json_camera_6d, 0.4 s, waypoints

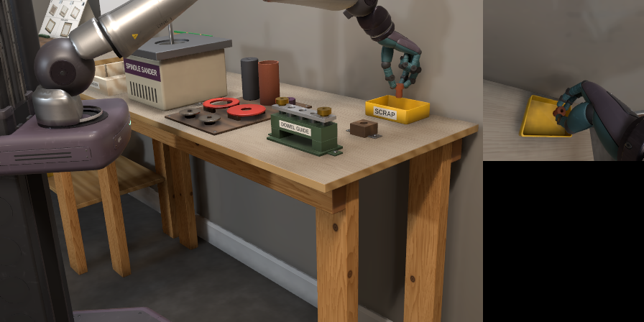R 380 -189 1426, 6 94 34, 95 -16 27, 14, tips 15 33 123, 25 61 125, 6 62 125, -10 43 56, -22 41 51. Base. Camera 421, -6 -94 -34
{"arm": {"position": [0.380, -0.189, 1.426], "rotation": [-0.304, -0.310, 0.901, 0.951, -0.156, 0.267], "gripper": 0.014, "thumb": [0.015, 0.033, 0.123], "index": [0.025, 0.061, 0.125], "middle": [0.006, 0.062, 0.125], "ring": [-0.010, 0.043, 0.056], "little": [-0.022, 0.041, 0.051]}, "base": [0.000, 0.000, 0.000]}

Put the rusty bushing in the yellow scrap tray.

{"arm": {"position": [0.377, -0.173, 1.429], "rotation": [-0.304, -0.309, 0.901, 0.951, -0.159, 0.266], "gripper": 0.000, "thumb": [0.018, 0.058, 0.114], "index": [0.022, 0.048, 0.120], "middle": [0.006, 0.052, 0.120], "ring": [-0.011, 0.042, 0.056], "little": [-0.021, 0.041, 0.051]}, "base": [0.000, 0.000, 0.001]}
